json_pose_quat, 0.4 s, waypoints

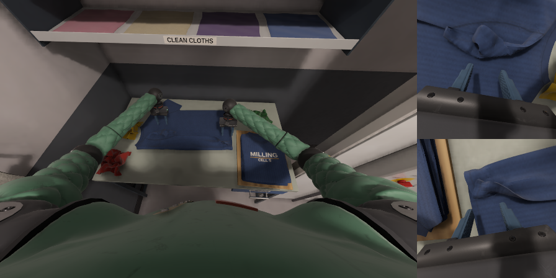R 670 -129 856, -34 -1 -94, 0 100 -1, 54. L 767 337 857, -33 0 -94, 1 100 -1, 54. Base. Head 0 58. Camera 134 2 1663, 52 0 -85, 0 -100 0
{"right": {"position": [0.670, -0.129, 0.856], "rotation": [0.171, -0.003, -0.985, 0.004], "gripper": 0.054}, "left": {"position": [0.767, 0.337, 0.857], "rotation": [0.167, -0.004, -0.986, 0.003], "gripper": 0.054}, "base": [0.000, 0.000, 0.000], "head": [-0.002, 1.013]}

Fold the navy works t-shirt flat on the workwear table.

{"right": {"position": [0.656, -0.128, 0.871], "rotation": [-0.019, -0.003, -1.000, 0.002]}, "left": {"position": [0.746, 0.335, 0.874], "rotation": [-0.023, -0.004, -1.000, -0.001]}, "head": [-0.003, 1.010]}
